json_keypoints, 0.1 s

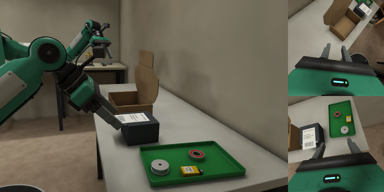R 519 -498 966, 69 -4 -73, -11 -99 -4, 76. L 631 145 1067, 26 -60 -75, -89 -46 5, 38. Base. Camera 413 -955 1156, 36 89 -27, 93 -37 3
{"right": {"points": [436.8, -492.9, 1053.5, 524.4, -450.6, 968.4, 514.1, -545.9, 964.5]}, "left": {"points": [599.8, 217.1, 1157.5, 605.7, 131.5, 1068.7, 657.1, 158.0, 1065.6]}, "base": [0.0, 0.0, 0.000]}

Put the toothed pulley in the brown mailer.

{"right": {"points": [484.4, -504.5, 1029.2, 568.0, -476.7, 935.6, 545.2, -565.8, 933.9]}, "left": {"points": [614.0, 212.6, 1152.6, 624.4, 134.3, 1058.4, 670.6, 160.3, 1056.9]}}
